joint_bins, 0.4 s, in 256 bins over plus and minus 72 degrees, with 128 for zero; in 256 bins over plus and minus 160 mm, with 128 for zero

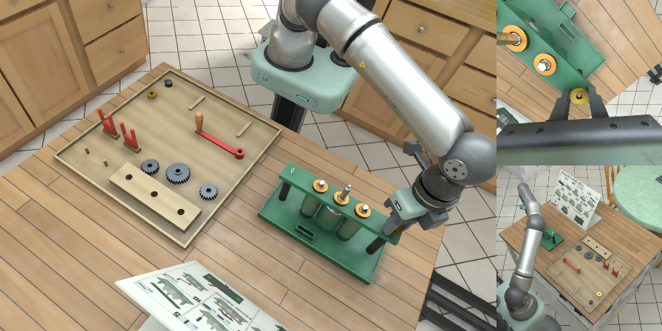R joints -22 57 53 63 -43 78 -160, 490 476 146, 0 0 -100, -76 65 0, 29. Torso joints 536. Base. Camera 924 331 718, -54 -25 -81, -54 84 10

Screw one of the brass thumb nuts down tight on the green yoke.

123 124 115 128 139 124 198 0 128 128 128 128
